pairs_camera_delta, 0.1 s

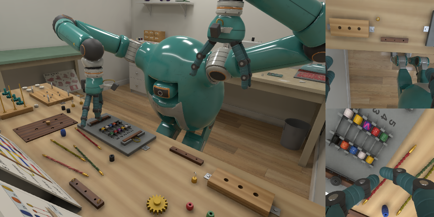R -242 26 748, -5 93 36, -3 36 -93, 46, tips 0 -9 145, 12 8 147, -12 100 131. L 148 -86 539, -4 91 42, -80 -28 53, 126, tips 0 75 145, 12 -74 147, -12 -74 147. Base. Camera 434, 4 -91 -42

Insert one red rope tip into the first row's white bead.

R: position x=+4 y=+7 z=-8 rotation rx=-1.5 ry=+20.1 rz=+9.0 grip=+1 thumb thumb_x=+0 thumb_y=+1 thumb_z=+0 index index_x=+0 index_y=+0 index_z=+0 middle middle_x=+0 middle_y=+3 middle_z=-3 | L: position x=+0 y=+0 z=+0 | base forward=+0 left=+0 turn_left=+0.0
